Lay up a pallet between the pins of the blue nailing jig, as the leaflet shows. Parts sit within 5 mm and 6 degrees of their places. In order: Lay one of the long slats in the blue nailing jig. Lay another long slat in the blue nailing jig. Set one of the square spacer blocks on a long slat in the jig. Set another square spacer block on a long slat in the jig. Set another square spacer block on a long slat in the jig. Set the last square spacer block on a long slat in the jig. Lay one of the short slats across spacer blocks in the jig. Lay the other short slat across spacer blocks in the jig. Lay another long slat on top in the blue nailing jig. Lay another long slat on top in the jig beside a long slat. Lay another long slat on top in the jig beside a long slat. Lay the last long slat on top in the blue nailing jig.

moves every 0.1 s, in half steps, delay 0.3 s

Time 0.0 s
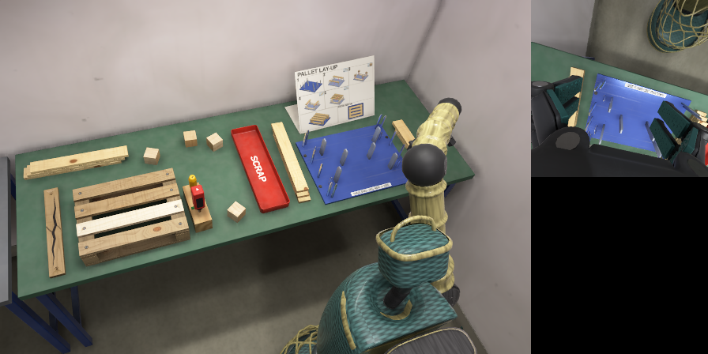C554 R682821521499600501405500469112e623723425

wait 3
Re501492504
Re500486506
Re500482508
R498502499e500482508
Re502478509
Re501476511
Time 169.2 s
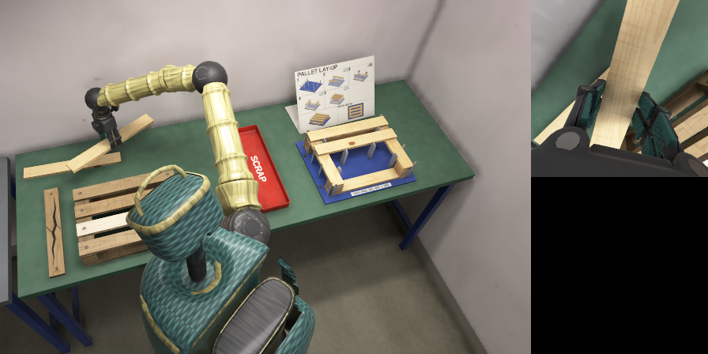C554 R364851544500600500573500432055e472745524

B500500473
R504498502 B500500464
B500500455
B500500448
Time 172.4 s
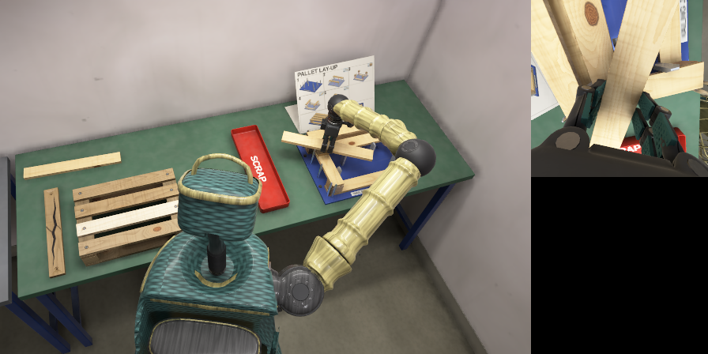C554 R594851552500600500478500403055e630745448

R564496494500476500500
R572496495500470500500e533522475
R574496495500466500500e533524475
R576498495500464500500e529522475
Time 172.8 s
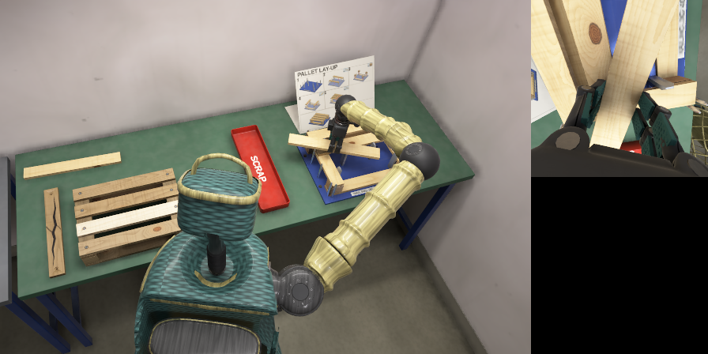C554 R605851551500600500489500401055e634747445

R574496495500466500500e525518476
R574494493500468498500e523516478
R568494494500474498500
R558498495500480500500
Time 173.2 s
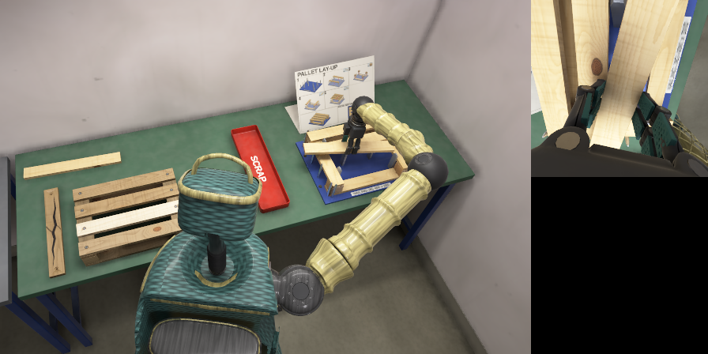C554 R621851550499600500516500401055e641752439

R542498496
R524498496500496498500
R510498498
R500502500
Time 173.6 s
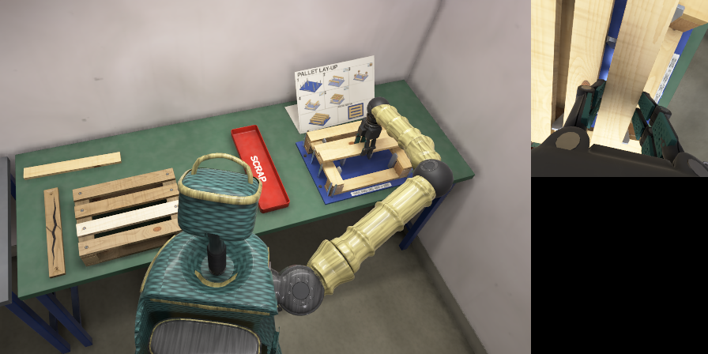C554 R634851549499600500531500405055e644754436

hold
R498500500
hold
hold
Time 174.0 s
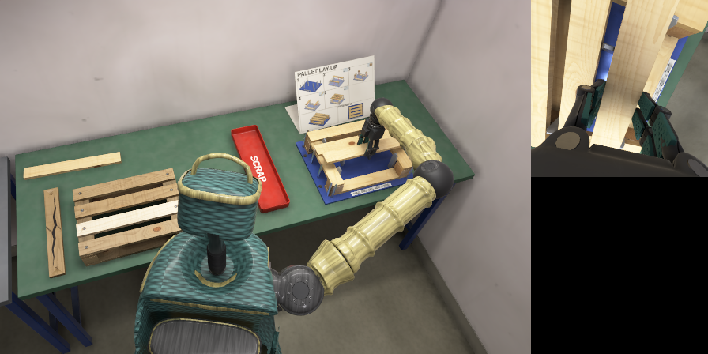C554 R636851549500600500532499405055e644755436

hold
R496498501
hold
R500504500
R504512499
R502520500
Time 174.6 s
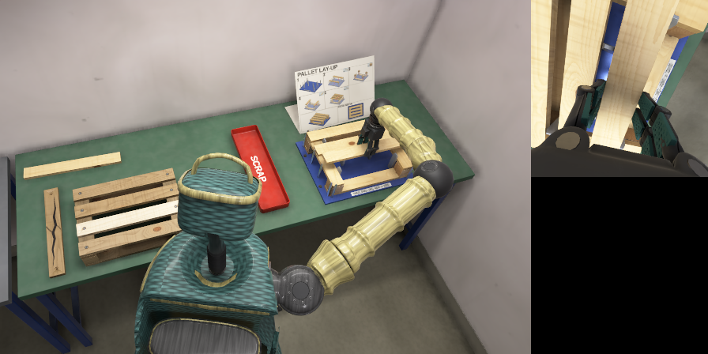C554 R636851550500600500531500405055e644755436

R500522500502500502500
R498522500
R498520498500500500500e502516502
R498518498
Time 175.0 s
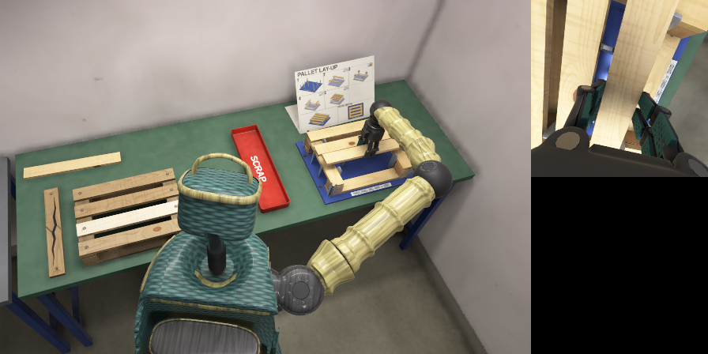C554 R636855550500600500531500405055e644756437

R498518500
R498518502
R496514503
R496506503
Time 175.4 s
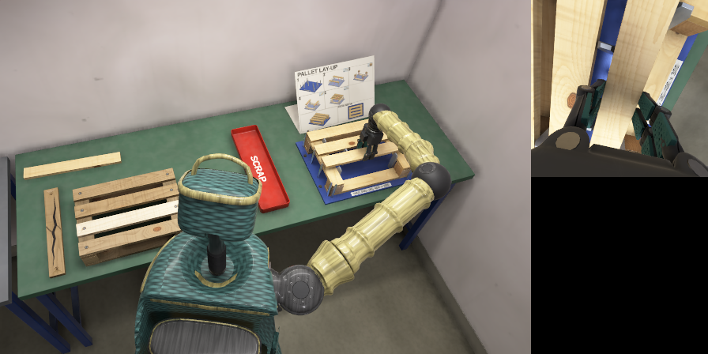C554 R636859549500600500531500405055e644759438

hold
hold
R498498500500500500500
hold
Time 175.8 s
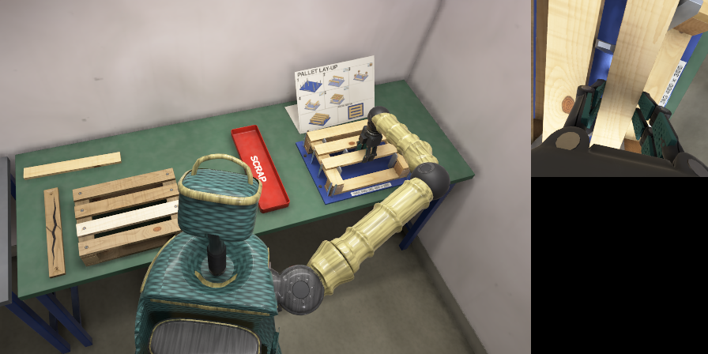C554 R636862550501600500531500405055e644760438

hold
hold
R498498500
hold
hold
hold
R498498500500500500513
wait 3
R498498498
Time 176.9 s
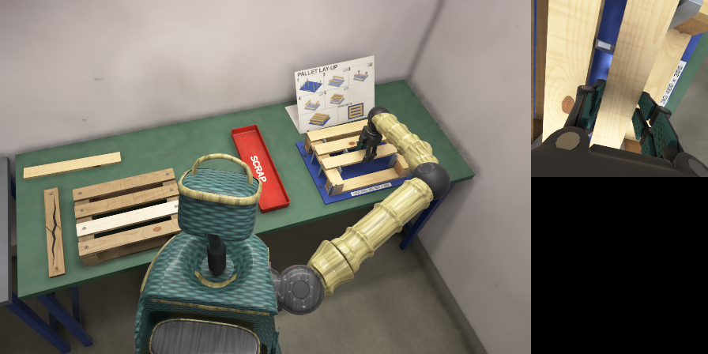C554 R636862550501600500531500405060e644759438

R498490500
R498480500500500502500
R496468501
R494462501500500500503
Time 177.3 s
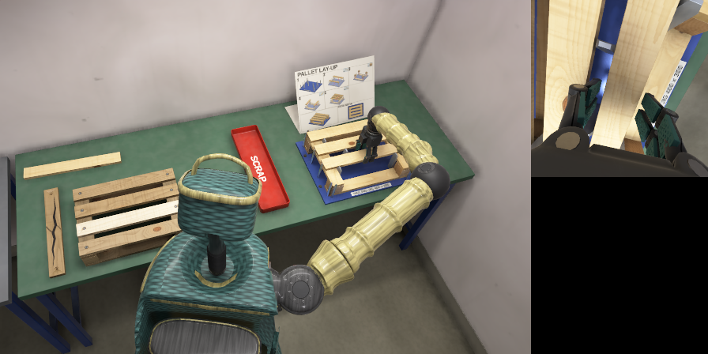C554 R636861550501600500531500405068e644759438

R479466509500504500500
R464474516500510500500
R451478524500520500500
R443478527500528500500e472486531
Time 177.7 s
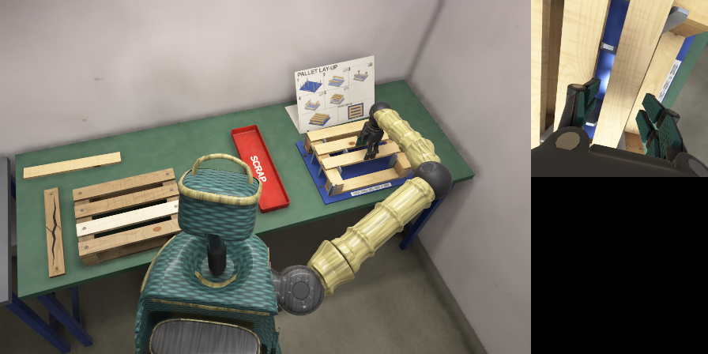C554 R635854550500600501530501405071e643756437

R439478527500534498500e470486531
R437480526500536498504
R437482528500538500500
R437482528500538500504
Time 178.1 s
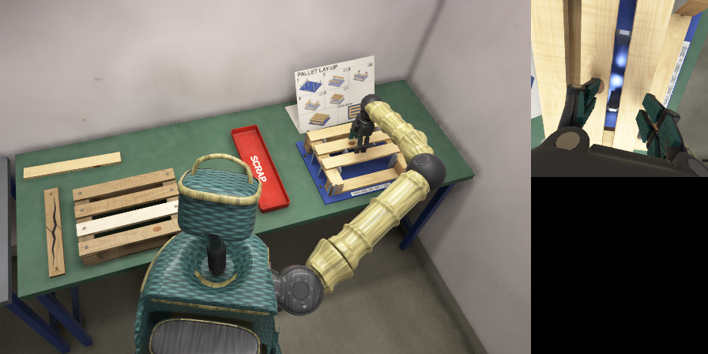C554 R623850556500600500511500401071e638752443

R439482527500538500500
R439484527500538500500e464488530
R439484527500536500500
R439486527500534500500
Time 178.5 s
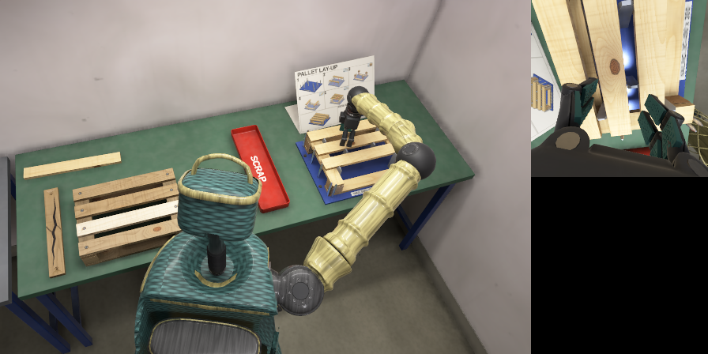C554 R610846562500600500482500402078e629748450

R439484527502530500500
R445486523502522500500
R460488516500512500500
R475494512
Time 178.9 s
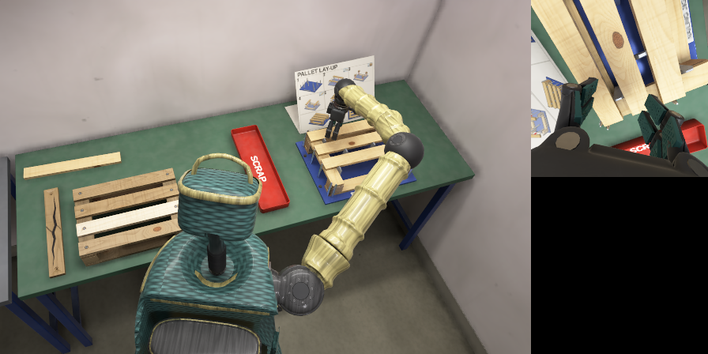C554 R597843568500600500457500410078e620745457

R489498506
hold
R500498498
hold
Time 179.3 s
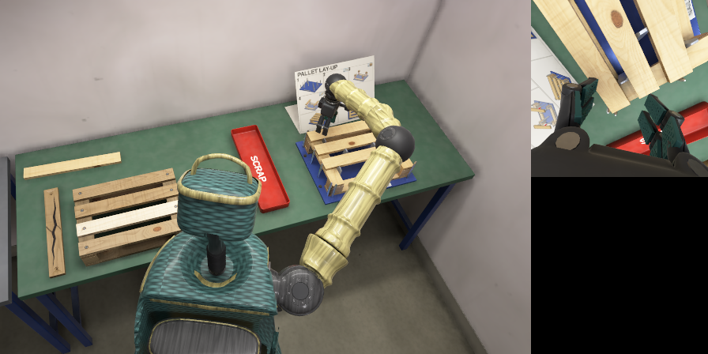C554 R591842570500600500452500412078e616744460

B500500501
B500500505
B500500514
B500500524
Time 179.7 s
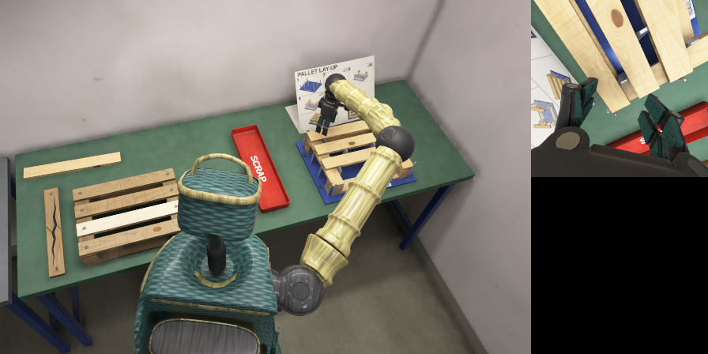C554 R590841570500600500453500412078e616744460

R492500501 B500500533
B500500541
R496498500 B500500549
R498498502 B500500556
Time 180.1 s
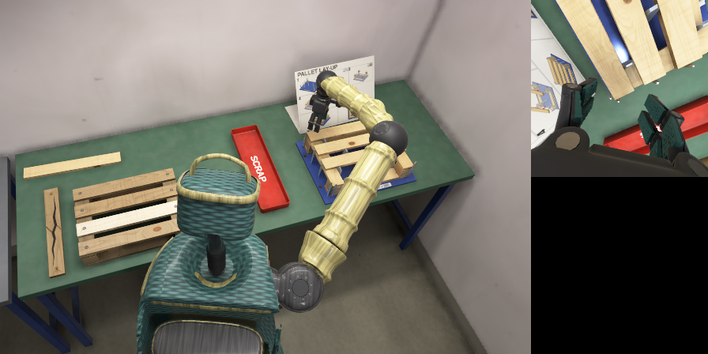C554 R575842577500600500459500409078e608744468

B500500563
R494500500 B500500569
Re504506500 B500500573
B500500578
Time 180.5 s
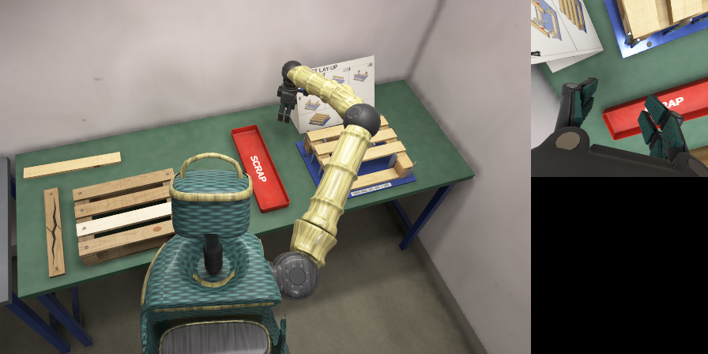C554 R536841589500600500475500403078e586744487

B500500580
B500500582
R496498499 B500500581
B500500581
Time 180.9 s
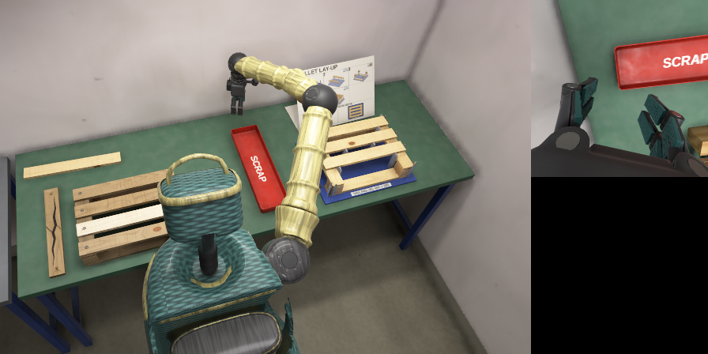C554 R479842594500600500497500400078e552745507

B500500578
R501498498 B500500576
B500500572
B500500566
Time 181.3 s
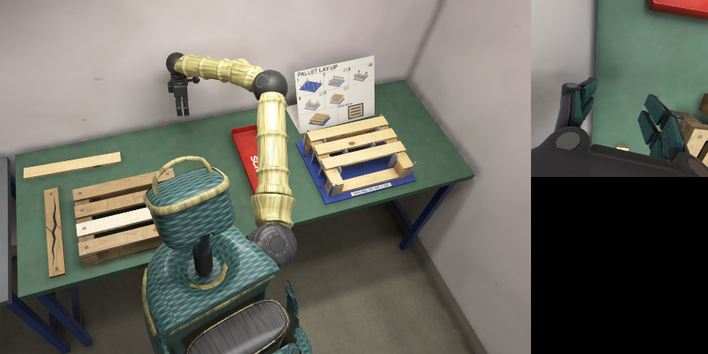C554 R420842585500600500522500402078e512745519

R501498498 B500500560
B500500553
R503498500 B500500546
B500500537
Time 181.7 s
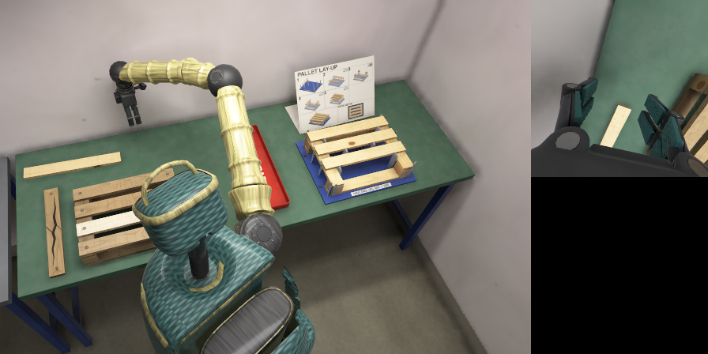C554 R374842567500600500541500409078e477745520

R503498500 B500500528
B500500519
R503500500 B500500510
R504500502
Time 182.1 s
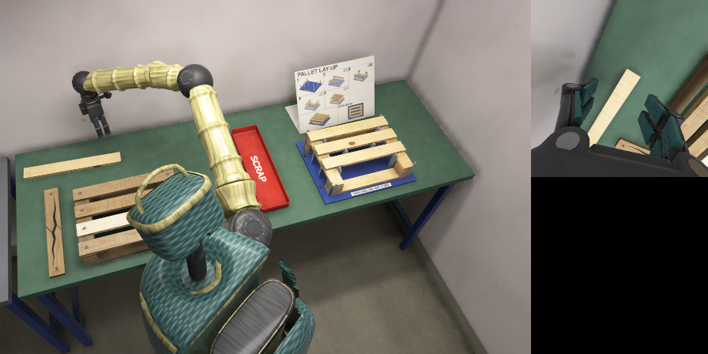C554 R349841553500600500551500414078e458745518

hold
hold
hold
hold
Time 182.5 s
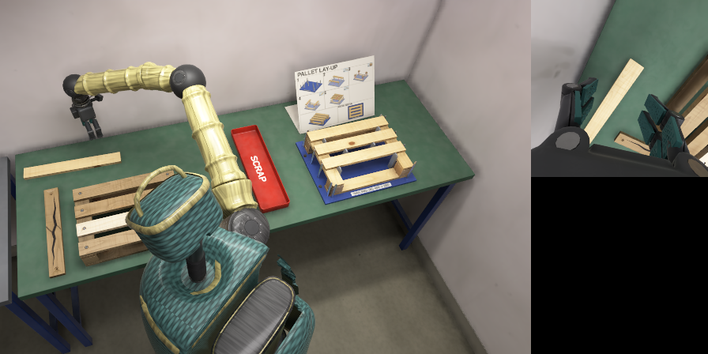C554 R346842551500600500553500415078e455745518

R493496495
R487494490500504500500
R479494483500510500500
R473494478500516500500
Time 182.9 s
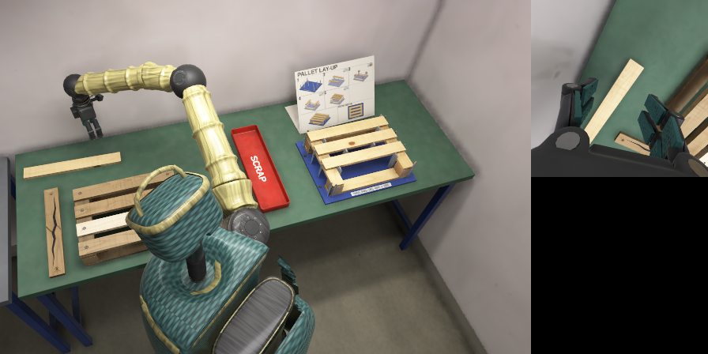C554 R346841550500600500553500415078e455745518

R466494473502522499500
R462494471502526499500
R463494473500524500500
R470494475500520500500
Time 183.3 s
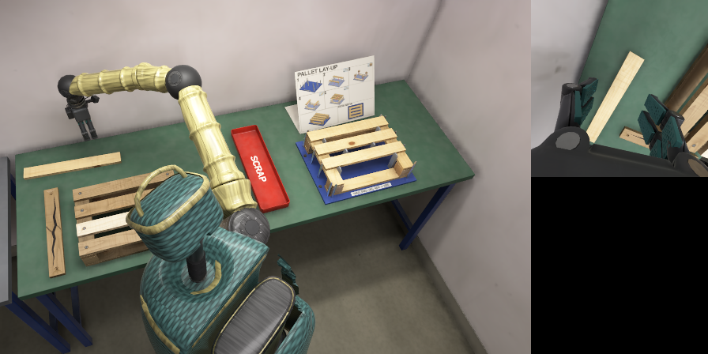C554 R341840546500600500543500410078e450743515

R477496480501512502500e483500491
R482496487e489504496
R491500492
R498504497500500500500
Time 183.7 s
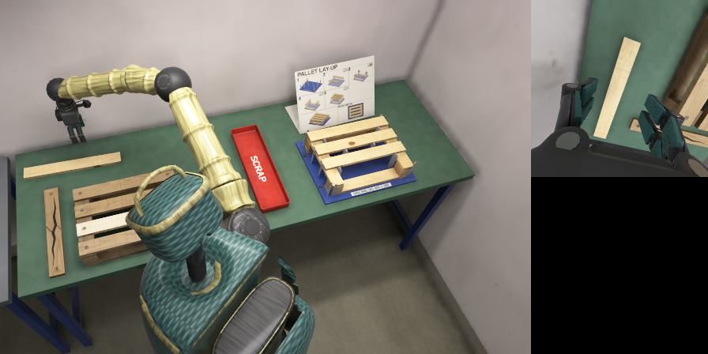C554 R334839541500600500529500404078e443743511

hold
R500502500
hold
hold
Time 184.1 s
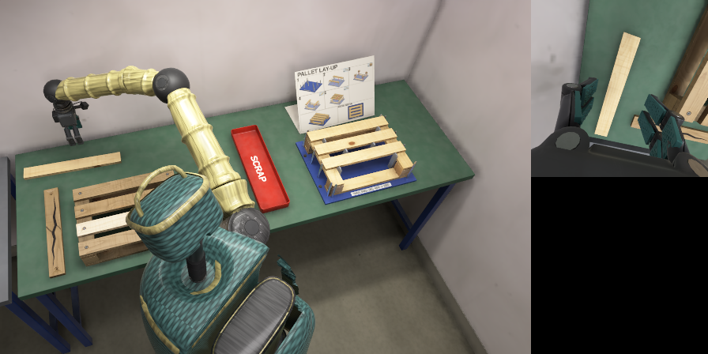C554 R333840540500600500529500404078e442743511

hold
R493506498
R483514495
R471532492
R461548490500502500500
R453568489
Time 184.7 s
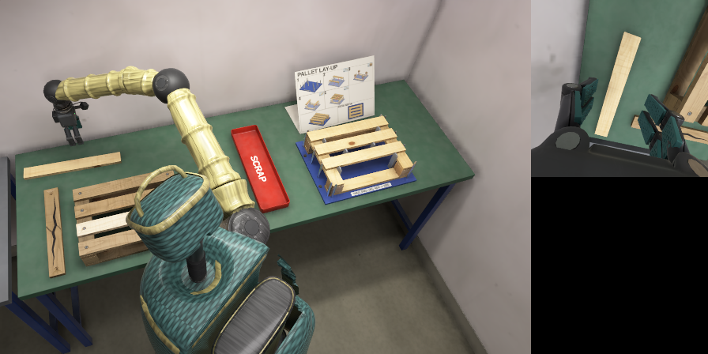C554 R332841540500600500529500404078e441745510

R450584489e444568484
R460596491e449574487
R470602491e457572488
R482596494e468566492
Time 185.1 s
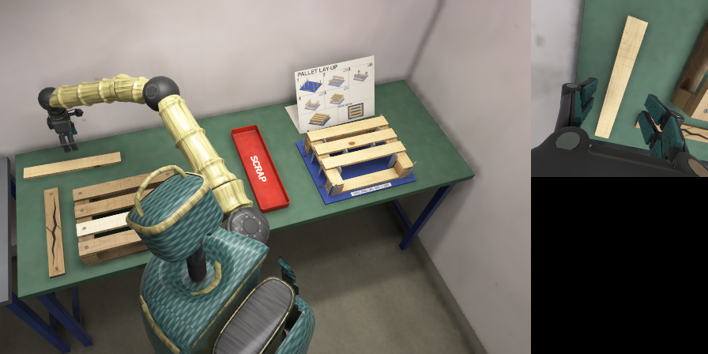C554 R323853538500600500528500404078e429756507

R495586497
R499568498
R502550499
R500532500
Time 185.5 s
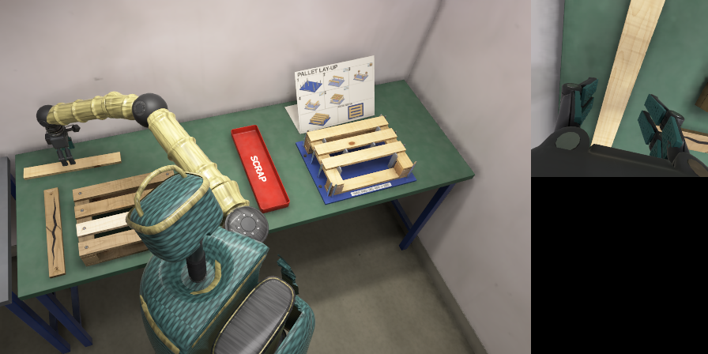C554 R317874537501600500528499404078e422770505

R502522499
hold
R500502500
hold
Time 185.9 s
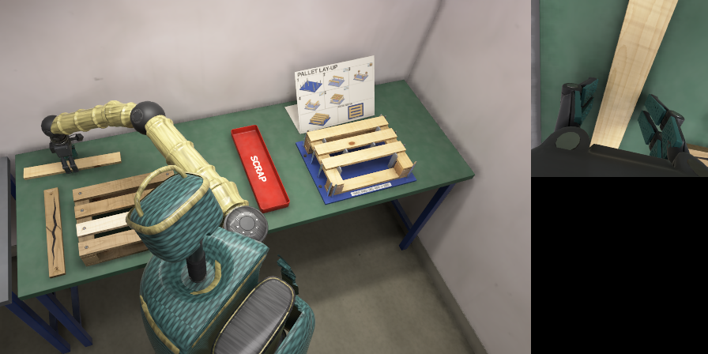C554 R317884537500600500528500404078e420776504

R500500500500500500465
hold
hold
hold
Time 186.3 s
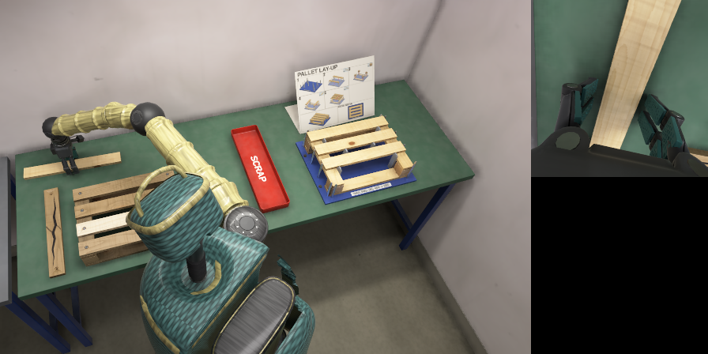C554 R317885537500600500528500404078e420776504

hold
hold
R499490498
R500480497
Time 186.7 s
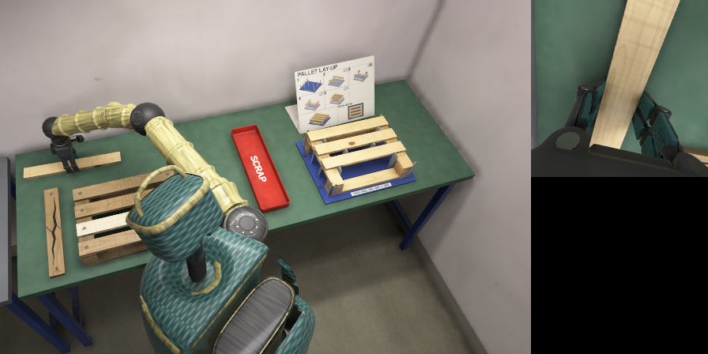C554 R317885537500600500528500404055e420776504

R502460499
R504442499500498500500
R513428500500488500500e525458516
R524420501499478498500
R540420502499470498500
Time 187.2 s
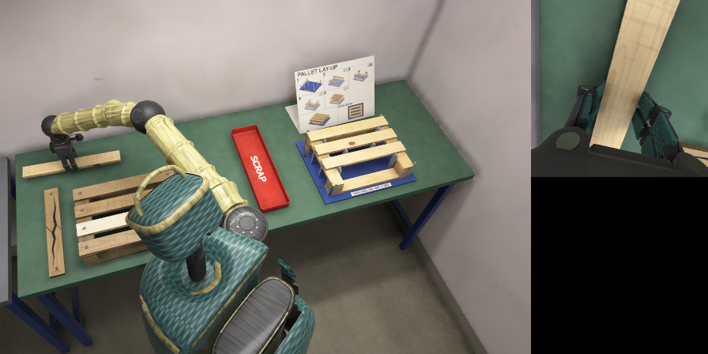C554 R317880537500600500528500404055e422770505

R554426500500466500500
R566440499499466498500
R574450500499466498500
R580464501497466500500e584462535
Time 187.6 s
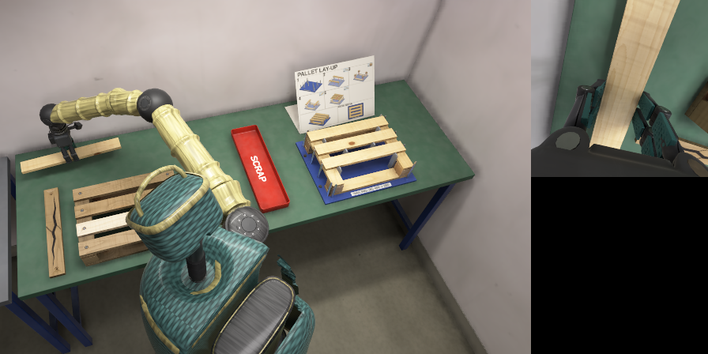C554 R324863537500600501545501411055e433757510

R587472500497466500500e588472537
R588480499499468498500e586476531
R584484500499470498500e582480526
R574490500499478498500e571486522
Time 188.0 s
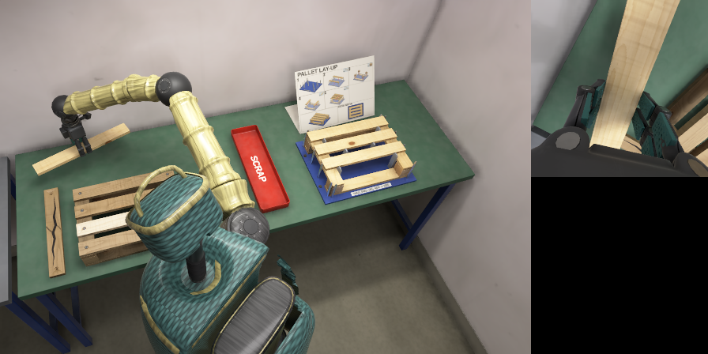C554 R340854537499600500566501425055e451748517

R561496500499486498500
R543498499
R527500499
R512498498
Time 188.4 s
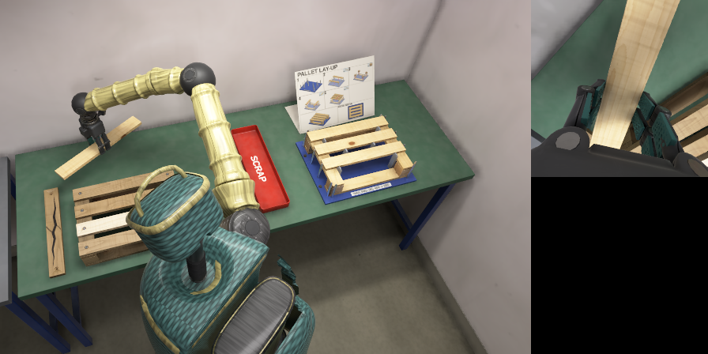C554 R357851538499600500580501439055e467744522

hold
hold
hold
R499498498
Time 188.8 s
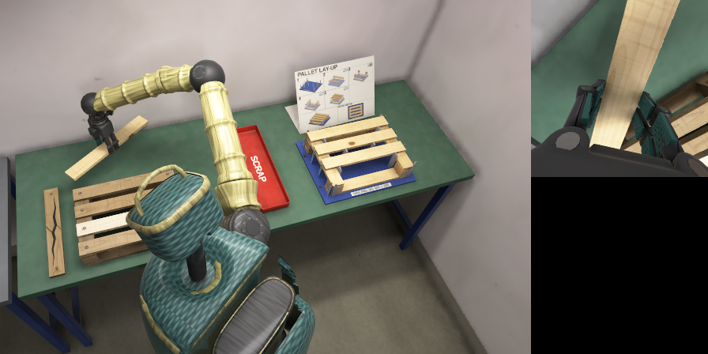C554 R362851538500600500581500441055e470743523

hold
R496498498
hold
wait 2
R503498500
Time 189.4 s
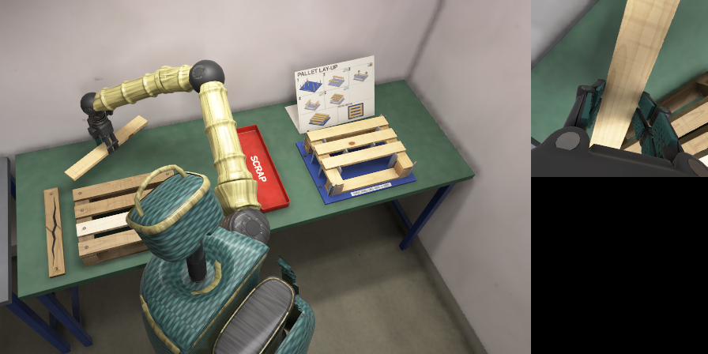C554 R362851538500600500581500441055e470743523

B500500496
B500500488
B500500479
R503498500 B500500470
R503498500 B500500461
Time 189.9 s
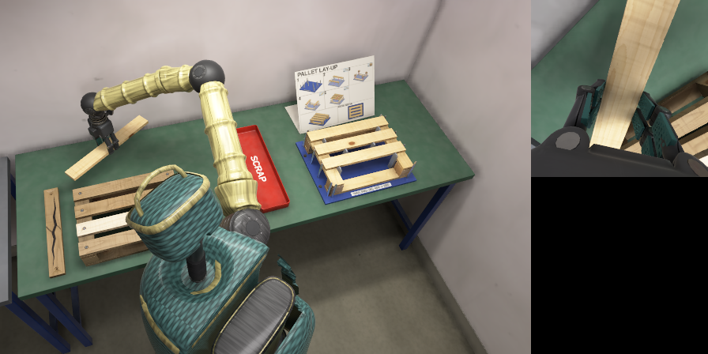C554 R364851539500600500580500440055e473743523

R503498500 B500500453
B500500446
R503496500 B500500439
B500500434
